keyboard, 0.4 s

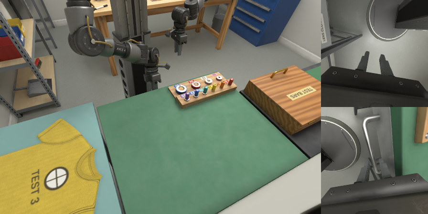R -14 664 670, 13 95 -28, 40 -31 -86, 28. L 121 574 932, 3 100 -6, -41 6 91, 31. Base. Camera 1406, 2 76 65, 100 -2 0

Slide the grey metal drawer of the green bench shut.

R> a17 r45 w28 i3 j1 z40 L> z66
